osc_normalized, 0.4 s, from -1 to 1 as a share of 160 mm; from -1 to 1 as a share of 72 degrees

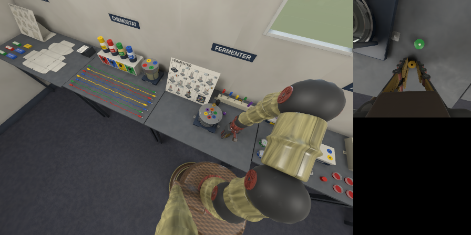R 447 -21 805, -1 -1 -100, 31 -95 0, 24. Base. Camera 34 216 1722, 40 17 -90, 40 -92 0

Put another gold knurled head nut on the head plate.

[0.006, 0.008, 0.073, -0.001, 0.001, 0.014, 0.78, 0.000, 0.000, 0.000]
